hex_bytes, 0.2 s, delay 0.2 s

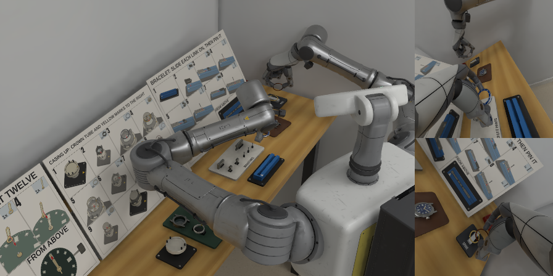R 246 1048 1752, 4 99 16, -97 0 23, 15, tips 16 28 123, 18 72 124, 7 48 72, -11 45 64. L 168 1037 1445, 0 100 2, -29 2 -96, 23, tips 15 -22 123, 18 -74 123, 7 -48 68, -11 -47 60. Base. Camera 1120, 0 59 81, 100 0 0

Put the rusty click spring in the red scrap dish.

76F98988C8127DE819FFF800800800800800800800800800800800800800800800800800800EBB800800800800800800800800800800800800800800800
